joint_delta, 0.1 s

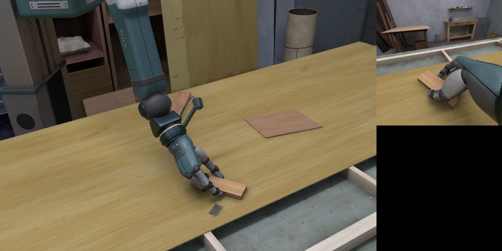R joints 48 84 77 -36 58, 542 -479 45, 69 -1 -72, -1 -100 0, 24, tips 17 20 124, 16 74 125, 6 44 67. Torso joints 829. Camera 564 -1150 602, -11 85 -51, 99 10 -4

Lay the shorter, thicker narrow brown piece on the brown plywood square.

R498481520499500485t499511498i500488498m500500497
